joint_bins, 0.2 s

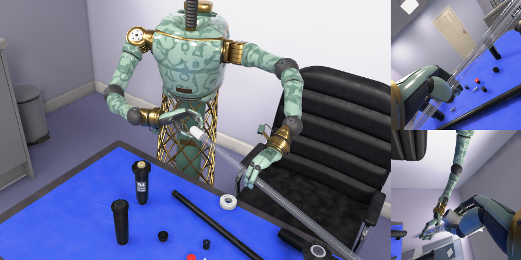R joints 46 15 132 81 130 38 60, 447 105 242, 50 80 -32, -44 56 70, 18, tips 12 23 104, 17 51 105, 4 56 104. L joints 107 46 37 57 14 -30 -78, 563 275 176, 26 -26 -93, -85 39 -35, 0, tips 12 -40 100, 18 -42 103, 3 -41 102. Torso joints 664. Camera 1330 227 848, -82 -12 -56, -18 98 6

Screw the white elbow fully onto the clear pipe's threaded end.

121 128 130 133 131 118 133 7 128 128 128 128 128 128 128 128 128 128 128 128 128 128 128 128 0 128 128 128 128 128 128 128 128 128 128
